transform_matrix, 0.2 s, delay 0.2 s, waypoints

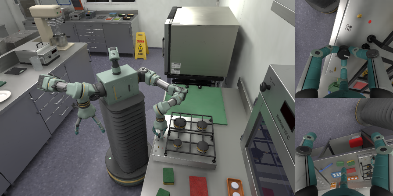R 416 -348 352, 0 0 -100, 0 100 0, 142, tips 0 -82 147, 71 41 147, -71 41 147. L 502 62 93, 0 0 -100, -11 99 0, 28, tips 0 22 145, 20 -10 145, -19 -11 145. Base. Camera 1221 -453 1080, -69 41 -60, 54 84 -5
right matrix: -1.000 0.001 0.000 0.416 0.001 1.000 0.003 -0.348 0.000 0.003 -1.000 0.352; gripper: 0.142; thumb: 0.000 -0.082 0.147; index: 0.071 0.041 0.147; middle: -0.071 0.041 0.147
left matrix: -0.994 -0.108 0.001 0.502 -0.108 0.994 0.002 0.062 -0.001 0.002 -1.000 0.093; gripper: 0.028; thumb: 0.000 0.022 0.145; index: 0.020 -0.010 0.145; middle: -0.019 -0.011 0.145
base: 0.000 0.000 0.000

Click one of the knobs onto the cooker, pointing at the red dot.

right matrix: -1.000 0.001 0.001 0.416 0.001 1.000 0.001 -0.347 -0.001 0.001 -1.000 0.352
left matrix: -0.993 -0.114 0.002 0.500 -0.114 0.993 0.004 0.063 -0.003 0.004 -1.000 0.071; gripper: 0.012; thumb: 0.000 -0.011 0.125; index: -0.018 0.013 0.112; middle: 0.020 0.011 0.113
